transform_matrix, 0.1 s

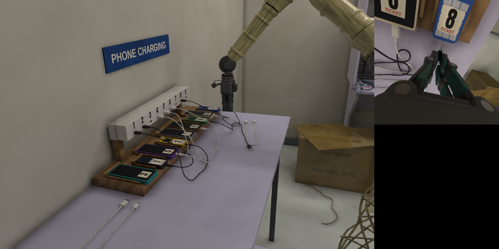R 587 -673 859, 0 0 -100, -47 -88 0, 7. Base. Camera 901 799 1356, -6 -93 -36, -100 8 -5
matrix: 0.881 -0.473 -0.001 0.587 -0.473 -0.881 0.005 -0.673 -0.003 -0.003 -1.000 0.859; gripper: 0.007
base: 0.000 0.000 0.000

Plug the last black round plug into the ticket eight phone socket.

matrix: 0.881 -0.473 0.001 0.593 -0.473 -0.881 0.004 -0.677 -0.002 -0.004 -1.000 0.857; gripper: 0.000
base: 0.000 0.000 -0.001
